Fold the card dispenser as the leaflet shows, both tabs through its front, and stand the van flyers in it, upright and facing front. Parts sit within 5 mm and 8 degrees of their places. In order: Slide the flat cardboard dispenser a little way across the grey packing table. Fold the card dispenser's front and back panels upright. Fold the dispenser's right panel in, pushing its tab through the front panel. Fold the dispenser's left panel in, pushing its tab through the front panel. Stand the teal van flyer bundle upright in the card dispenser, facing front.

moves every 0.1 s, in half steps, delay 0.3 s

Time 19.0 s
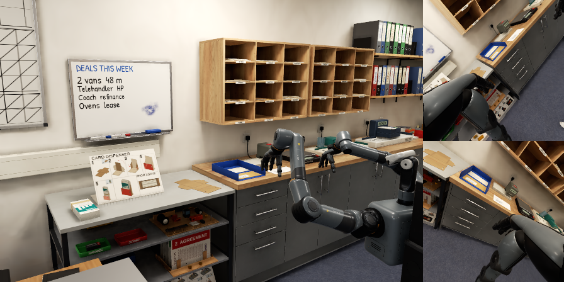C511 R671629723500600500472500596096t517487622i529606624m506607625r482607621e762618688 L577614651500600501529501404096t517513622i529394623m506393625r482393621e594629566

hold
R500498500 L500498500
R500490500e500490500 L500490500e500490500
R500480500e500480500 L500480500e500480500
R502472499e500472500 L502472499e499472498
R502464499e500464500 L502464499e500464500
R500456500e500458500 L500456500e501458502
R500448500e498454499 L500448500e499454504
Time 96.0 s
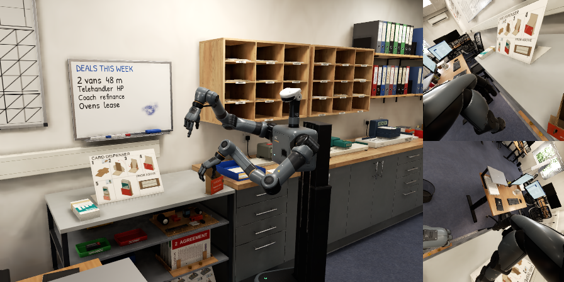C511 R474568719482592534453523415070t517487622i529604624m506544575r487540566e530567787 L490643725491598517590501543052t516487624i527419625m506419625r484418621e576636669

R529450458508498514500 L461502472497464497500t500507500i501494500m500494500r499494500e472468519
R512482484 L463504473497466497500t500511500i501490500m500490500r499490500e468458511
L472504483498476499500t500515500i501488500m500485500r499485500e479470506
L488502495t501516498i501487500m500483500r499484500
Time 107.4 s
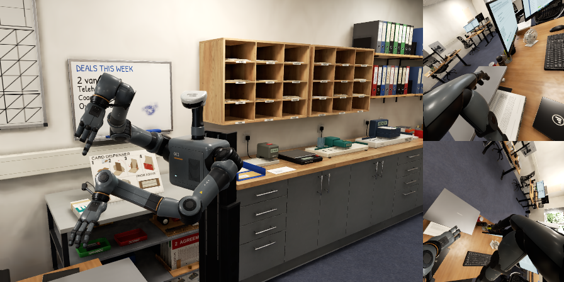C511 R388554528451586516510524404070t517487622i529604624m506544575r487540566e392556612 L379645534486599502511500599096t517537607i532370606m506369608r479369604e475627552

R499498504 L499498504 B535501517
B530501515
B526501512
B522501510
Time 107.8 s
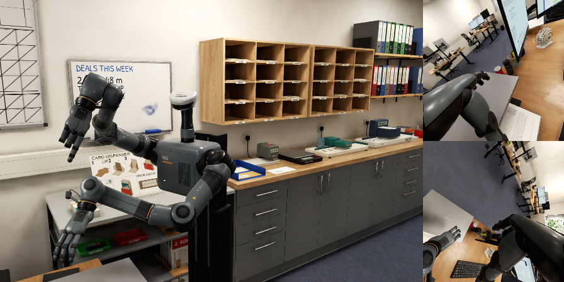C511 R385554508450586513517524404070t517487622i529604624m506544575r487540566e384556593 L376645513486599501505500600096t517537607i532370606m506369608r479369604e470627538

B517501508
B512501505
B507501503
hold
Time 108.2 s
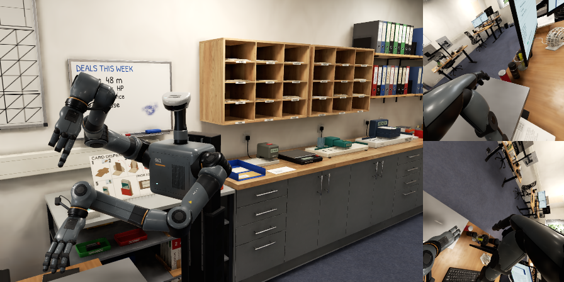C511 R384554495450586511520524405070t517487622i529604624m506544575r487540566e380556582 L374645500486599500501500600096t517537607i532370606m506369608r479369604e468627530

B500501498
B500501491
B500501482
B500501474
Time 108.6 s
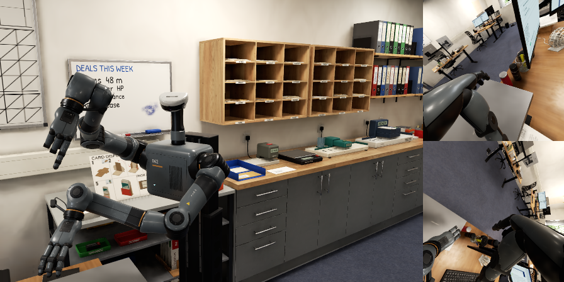C511 R383554493450586511520524405070t517487622i529604624m506544575r487540566e379556580 L373645498486599500501500600096t517537607i532370606m506369608r479369604e467627528

R494500502 L496500501 B500501466
L497500503 B500501459
R499498504 B500501452
R499500504 B500501447
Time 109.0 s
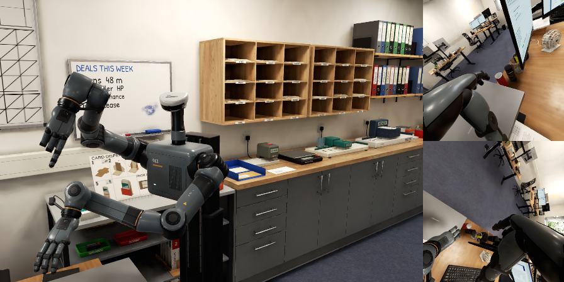C511 R375554498450586514515524404070t517487622i529604624m506544575r487540566e376556587 L366645504486599501507500600096t517537607i532370606m506369608r479369604e459627529

R499500502 L499498502 B500501442
B501501436
B501501431
R499500502 B501501426
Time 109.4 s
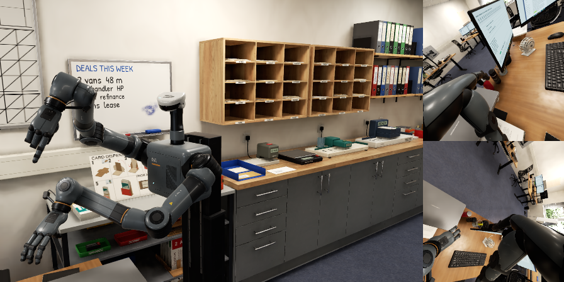C511 R357554515453586521500524403070t517487622i529604624m506544575r487540566e370556603 L348645521486599503522500598096t517537607i532370606m506369608r479369604e444627532

B500501423
B500501420
L501498504 B501501418
B501501416
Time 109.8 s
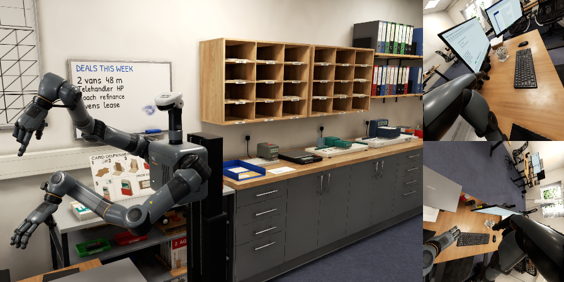C511 R332554545459586532477524406070t517487622i529604624m506544575r487540566e367556625 L326645553488599506545500590096t517537607i532370606m506369608r479369604e423627539

B501501416
B501501415
B501501416
B501501418
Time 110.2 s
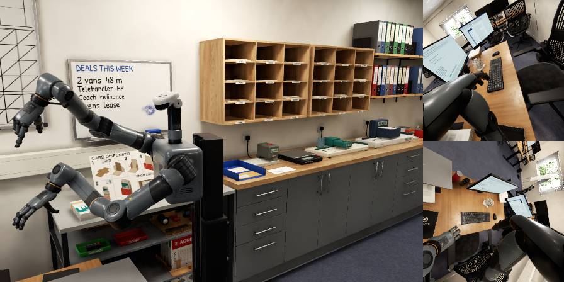C511 R318554576467586540457524413070t517487622i529604624m506544575r487540566e369556650 L313645586489599509563500578096t517537607i532370606m506369608r479369604e403627554

B501501421
B501501422
B501501425
B501501430
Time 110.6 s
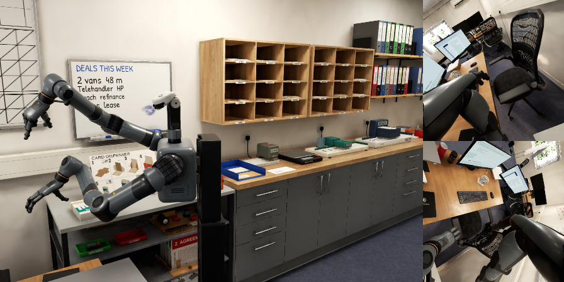C511 R309554620480586547435524428070t517487622i529604624m506544575r487540566e378556674 L308645631492599511582500557096t517537607i532370606m506369608r479369604e387627572

B501502435
L501500498 B501502440
B502502445
R501498496 B502502452
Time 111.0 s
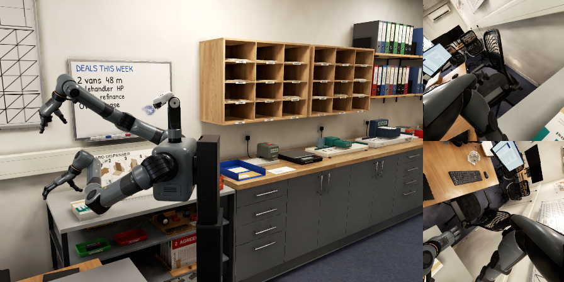C511 R311554651489586550422524442070t517487622i529604624m506544575r487540566e390556692 L311645662494599513591500541096t517537607i532370606m506369608r479369604e377627591

R499500496 B501502458
L499500498 B501502464
L499498498 B501502473
R501498496 B501502480
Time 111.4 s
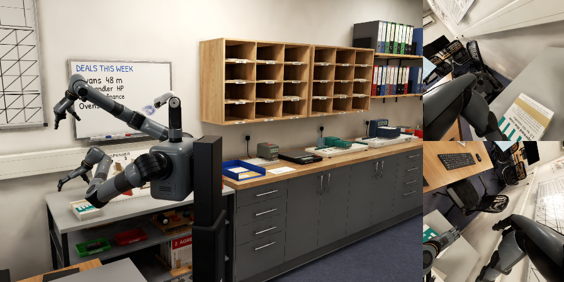C511 R317554678498586552413524456070t517487622i529604624m506544575r487540566e400556703 L320645688497599514597500524096t517537607i532370606m506369608r479369604e372627605

L499500496 B501502488
B501502495
L499500496
R499500498
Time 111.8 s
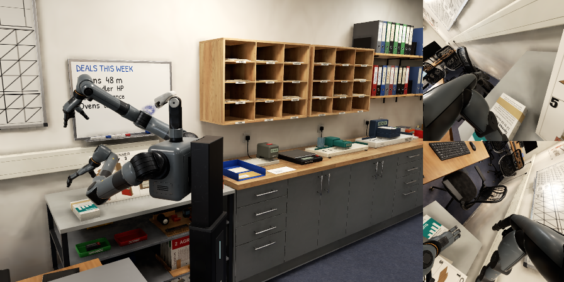C511 R321553688501586551411524462070t517487622i529604624m506544575r487540566e406556707 L324645698498599514598500517096t517537607i532370606m506369608r479369604e371627611

hold
hold
L503514482499488498500t500498501i500504503m500502502r500503502e497502488 B500500500
L506528463499476496500t500498502i500503502m500501501r501507506e496506478
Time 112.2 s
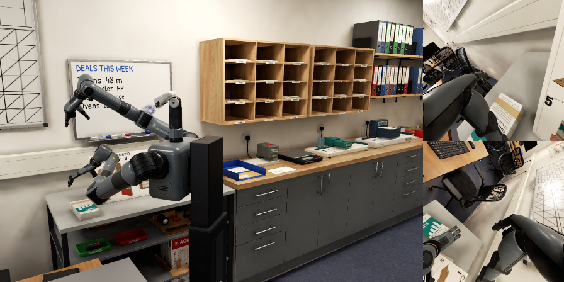C511 R321553687501586552411524462070t517487622i529604624m506544575r487540566e406556707 L324645698498599514598500517096t517537607i532370606m506369608r479369604e371627611

L506534455501470496500t500490507i500507504m500504502e500514479
L506534457501470496500t500496503i499504504m500505504r500503503
L504534457499470496500t500497503i500503503r501505504
L505534459498470494500t500496504i499504504m500506505r501505504
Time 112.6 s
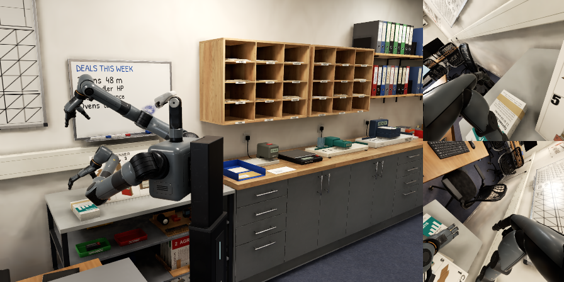C511 R321553688501586552410524462070t517487622i529604624m506544575r487540566e406556707 L325648693498599514596498529096t517535608i531373609m506370609r480374608e370628608

L507534458498470494500i499505504m500510508r501505504
L507530460499474496500i499505504m500505504r501505504
L505518476499484498500t500498502i499506504m500505504
L500506492t500498501
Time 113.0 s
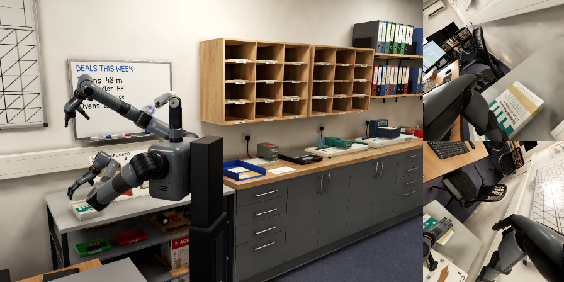C511 R321554687501586552411524462070t517487622i529604624m506544575r487540566e406556707 L326656683498599513586495550096t517528614i531378614m506377614r481380613e373634605

hold
Lt500498500
Lt499500500i500501501m500501500
Lt500496502i500503501m500502500
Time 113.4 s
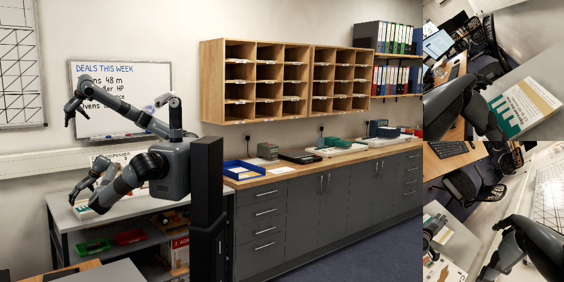C511 R321553687501586552411524462070t517487622i529604624m506544575r487540566e406556707 L326659679498599513581494558096t517525617i530385618m506383619r481384616e374636604

L502516501496500499500t500496502i499505503m500505503r501505503
L502544506485500498500t500497501e500492515
L502558506480500497500r500505502e497488518
L499552504487500500500t500499500e497492511
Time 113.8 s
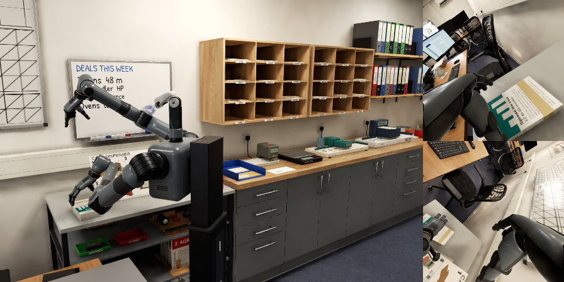C511 R321553687501586552410524463070t517487622i529604624m506544575r487540566e406556707 L326661679499599511581494558096t517521618i530388620m506386620r481385617e375636605

L501544502494500500500t500498501m500501500e494492502
L502540499t500497501i500501500e494494500
L499532498498500501500t500494502i500504501m500502500
Lt500499500i500501500m500500501
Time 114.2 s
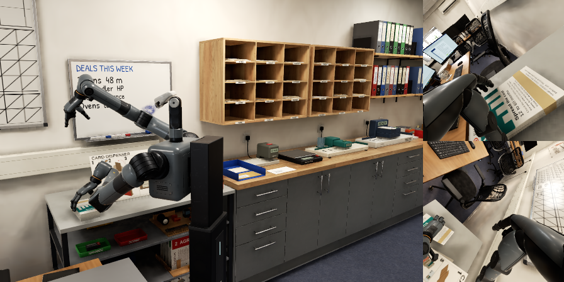C511 R321554688501586552410524462070t517487622i529604624m506544575r487540566e406556707 L327672680500600501581500559096t517519618i529390621m506389623r482390619e374633607

Lt500496501i500502501m500501500r501505502
Lt500490503i500505502m500503501
Lt500478505i499513504m500507501
Lt501466504i499521504m500510501
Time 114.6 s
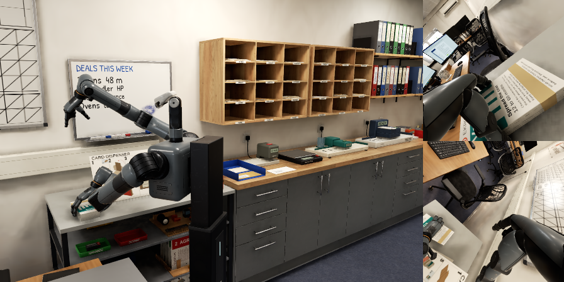C511 R321553687501586552410524462070t517487622i529604624m506544575r487540566e406556707 L326676679499600500581500559096t517516620i529392622m506390623r482391619e374633607

Lt501467504i499521505m500508501
Lt501465503i498524506m500509502r500503500
Li498524506
Lt502466503i498527506r500506501
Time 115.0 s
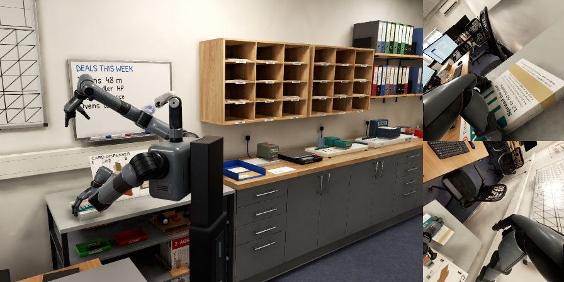C511 R321553688501586552410524462070t517487622i529604624m506544575r487540566e406556707 L327676680499600500581500559096t516509622i529393622m506396624r482395621e374633607

Li498529506r500507502
Li498527507
L499502498t503465503i498525506r500506501
L499488498501502498500
L499468496504504501500
L499432490509510508500t502465503i498530507
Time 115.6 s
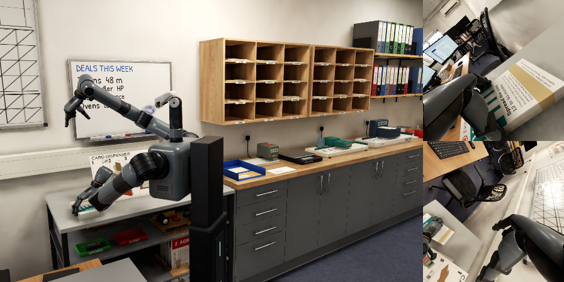C511 R321553688501586552410524462070t517487622i529604624m506544575r487540566e406556707 L327676680499600500581501559096t516511622i530387621m506396625r482396621e374633607

L500410479512518513500i498530506
L500416471512524519500m500511501r500508502
L498438465507526525500e481492426
L496456466504526528500e484490425
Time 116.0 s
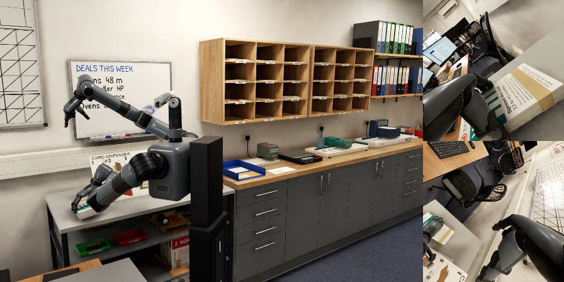C511 R320554688502586552411524462070t517487622i529604624m506544575r487540566e406556707 L326667678495600504584502554096t517508623i529392623m506395625r482395620e371633601

L495466470502526529500e490490430
L497470476502526529500e493488433
L500474479504524528500e496488437
L501476481504524528500e500486437
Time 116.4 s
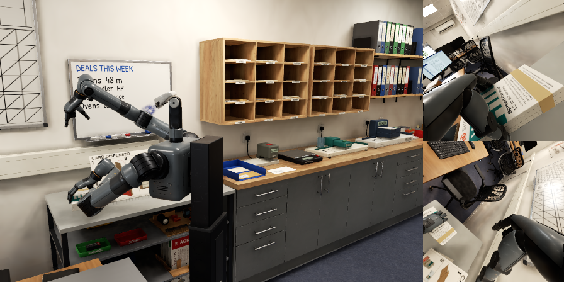C511 R321553687501586552411524462070t517487622i529604624m506544575r487540566e406556707 L325654671478597512592516537096t517508623i529393623m506396625r482395621e368631585

L501478481505524530500e502484437
L501480483505524530500t502468502i498526505r500509502
L504482484502526529500
L503482482502524529500
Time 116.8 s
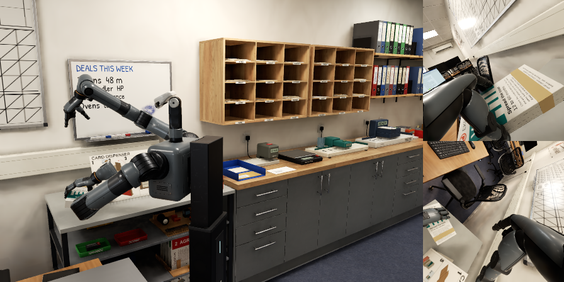C511 R321553688501586552411524462070t517487622i529604624m506544575r487540566e406556707 L324649667461590519591535519096t517508623i529393623m506396625r482395621e368628571

L505480482503524530500
L509478481505524530500
L511476482503524530500
L516476483503524530500e511468451
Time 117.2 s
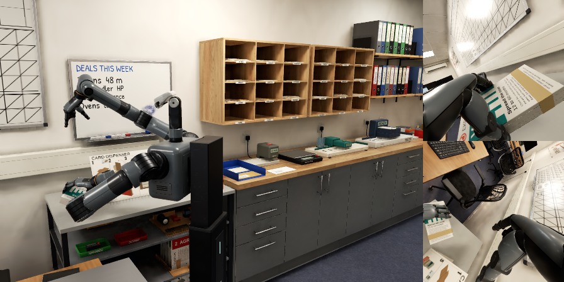C511 R321554688501586552411524462070t517487622i529604624m506544575r487540566e406556707 L323645664445578531582558501096t517508623i529393623m506396625r482395621e370624559

L518478484503524530500t501469502i498526505r500509502
L519476488500524529500
L524476489500524529500
L529478492501524531500
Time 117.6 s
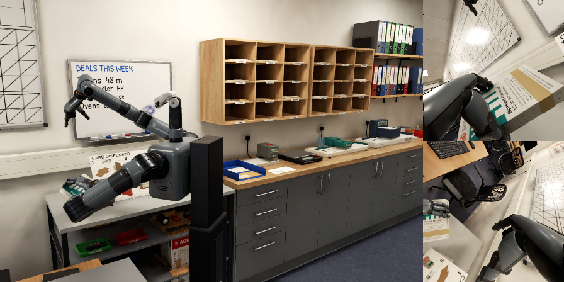C511 R321554688501586552411524462070t517487622i529604624m506544575r487540566e406556707 L326641661436565541568573490096t517508623i529393623m506396625r482395621e372618548

L532480495500524529500
L537480498500524529500
L539480499500524529500
L544482502498524530500e501474489
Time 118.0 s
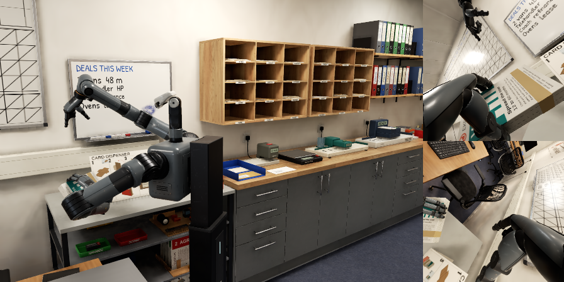C511 R321554687501586552411524462070t517487622i529604624m506544575r487540566e406556707 L331636659431550553546586478096t517508623i529393623m506396625r482395621e375613541

L550480506498524530500t502470502m500510500r500510502
L555480511498524530500
L560480512498524530500
L565480516498526528500
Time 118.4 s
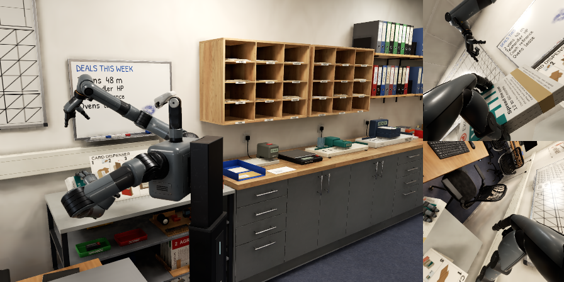C511 R321554687501586552411524462070t517487622i529604624m506544575r487540566e406556707 L342632660433534566518594470096t517508623i529393623m506396625r482395621e376608537

L568480520496526528500
L573482522496526528500
L578482525496524528500
L583480528496526528500t500471502i498527505r500510502
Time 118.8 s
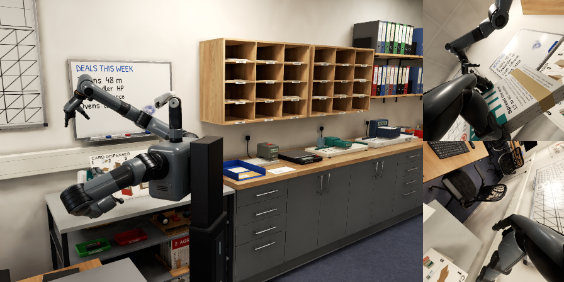C511 R321554687501586552411524462070t517487622i529604624m506544575r487540566e406556707 L356628664440523577490593465096t518509623i529393623m506396625r482396621e376605537

L586482529495526526500e481490520
L591482532495526524500e478494525
L594482535493528525500
L596482535493528525500
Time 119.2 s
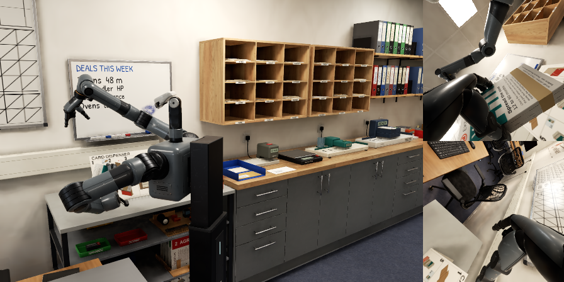C511 R321554687501586552411524462070t517487622i529604624m506544575r487540566e406556707 L371625669450515585467588465096t518509623i529393623m506396625r482396621e373604540

L591482534495526524500
L558488521498518515500t498471502i498527505r500510502
hold
L502496501
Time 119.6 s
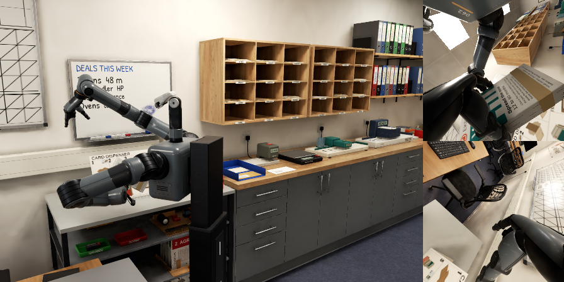C511 R321554688501586552411524462070t517487622i529604624m506544575r487540566e406556707 L392622676465512593444577469096t518509623i529393623m506396625r482396621e368605546

hold
L502496499500502500500
L510494505500506513500
L520492511499512525500
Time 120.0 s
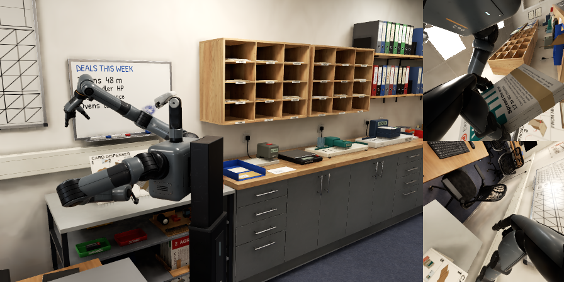C511 R321554688501586552411524462070t517487622i529604624m506544575r487540566e406556707 L397622678470511595439574472096t517509623i529393623m506396625r482396621e367605548

L522492512498516530500
L522494512496516530500t498472502i498527505
L522494512497516532500
L524492512497516532500
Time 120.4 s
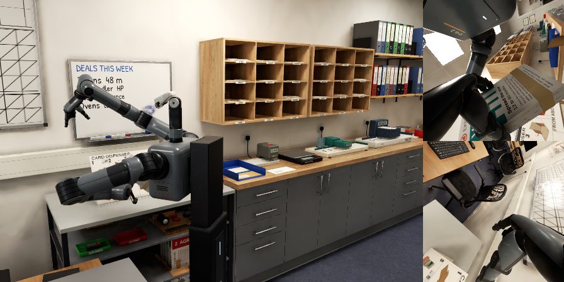C511 R321553688501586552411524462070t517487622i529604624m506544575r487540566e406556707 L400621680476508597426563476096t517508623i529393623m506396625r482396621e365600550

L522492512497516532500
L522492512496516530500i499527505r500511503
L523492514498514530500i499527505
L523492514499516532500i499527505
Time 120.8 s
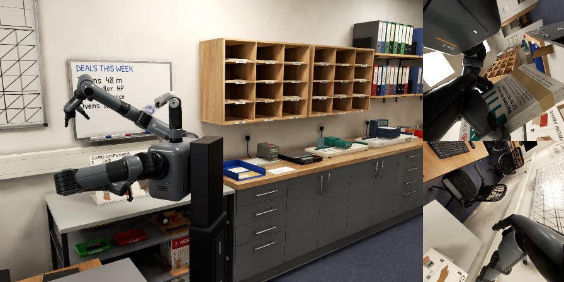C511 R321554688501586552411524462070t517487622i529604624m506544575r487540566e406556707 L405620682484506599412545483096t517508623i529393623m506396625r482396621e361592556

L522492512497516532500i499527505r500510502
L522492512497516532500i499527505
L522492512497514532500i499527505r500510502
L520492513496514530500i499527505r500510502e499432540
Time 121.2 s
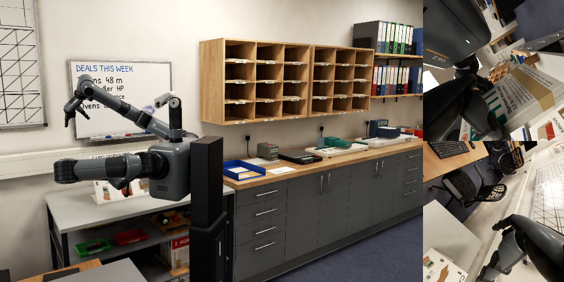C511 R321554688501586552411524462070t517487622i529604624m506544575r487540566e406556707 L411618686496505600402519495096t518508623i529393623m506396625r482396622e359583563

L514494506497508518500t497473502i499527505r500510502e502450529
Li499527505r500510502
Li499527505r500510502
Li499527505r500510502
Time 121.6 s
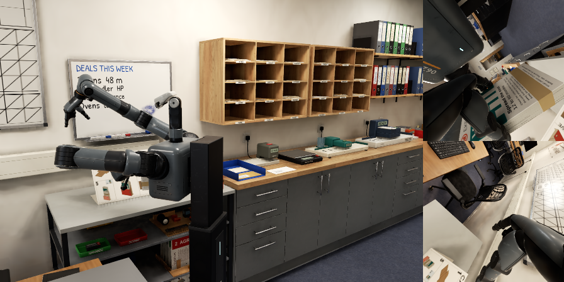C511 R321553688501586552411524462070t517487622i529604624m506544575r487540566e406556707 L415618688504507600400499504096t517508623i529393623m506396625r482396622e358571570

Li499527505r500510502
Li499527505r500510502
L502498501i499527505
Li499528505
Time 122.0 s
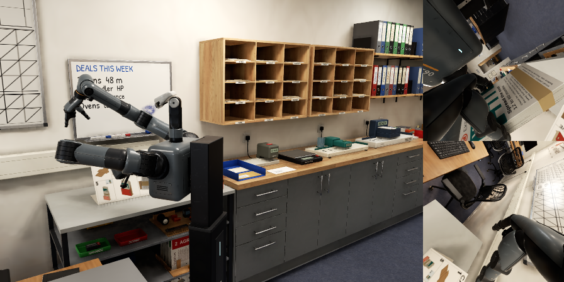C511 R321554687501586552411524462070t517487622i529604624m506544575r487540566e406556707 L415618688504507600400499504096t517508623i529393623m506396625r482396622e358570570

L502496499i499528505
Li499528505
Li499528505m500511501
Li499528505
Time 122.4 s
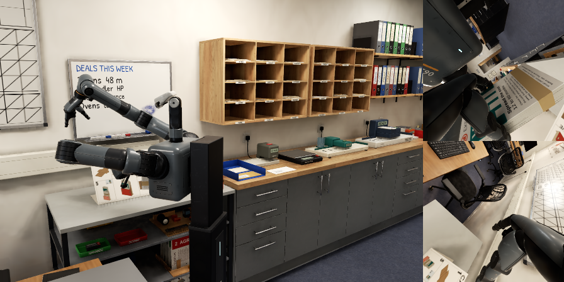C511 R321554688501586552411524462070t517487622i529604624m506544575r487540566e406556707 L415617688504507600400499504096t517508623i529393623m506396625r482396622e358570571

Li499528505 B500500502
Li499528505 B500500507
Li499528505 B500500515
Li499528505r500511502 B500500525
R500500494 Li499528505 B500500533
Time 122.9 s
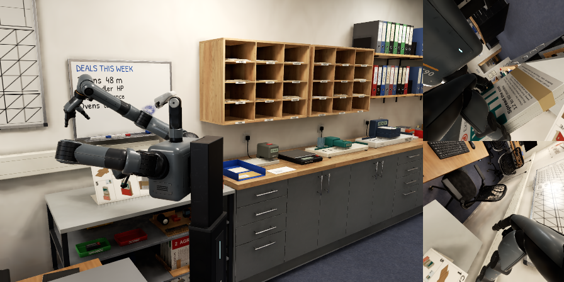C511 R320554686501586552411524461070t517487622i529604624m506544575r487540566e405556707 L415617688503508600400499503096t517508623i529393623m506396625r482396622e359570570

Li499528505 B500500540
L501498496i499528505 B500500547
R501498498 Li499528505 B500500553
R501498498 Li499528505 B500500559
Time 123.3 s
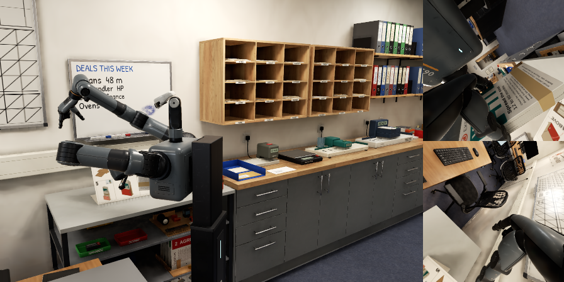C511 R316554673496586551415524454070t517487622i529604624m506544575r487540566e398556700 L410617683494507600400499494096t517509623i529393623m506396625r482396622e364570560

Li499528505 B500500564
Li499528506 B500500569
Li499528506 B500500574
R501498498 Li499529506r500511503 B500500578
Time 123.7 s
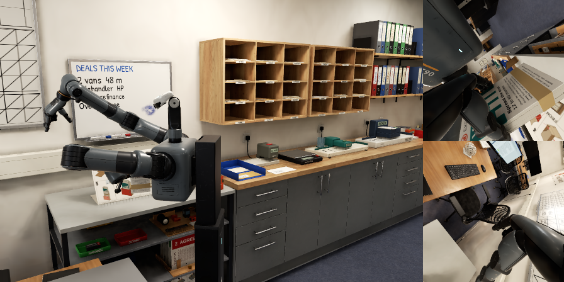C511 R310554641486586550425524438070t517487622i529604624m506544575r487540566e387556687 L400617670474507596403499474096t517508623i529393623m506396625r482396622e378570543

L501498498i499529505r500511503 B500500581
Li499529505r500510502 B500500582
Li499529505r500510502 B500500584
Li499528505r500510502 B499500584
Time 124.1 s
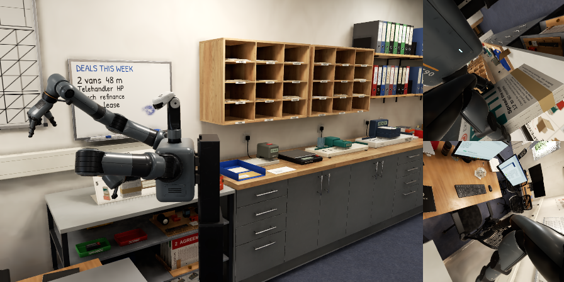C511 R311554603475586545442524422070t517487622i529604624m506544575r487540566e376556666 L392618652453507588412499452096t517509623i529392623m506396625r482396622e400570524

Li499528505r500510502 B499500584
R504498501 Lt496472502i499528505r500510502 B500500583
Li499528505r500510502 B500500581
Li499528505r500510502 B500500577
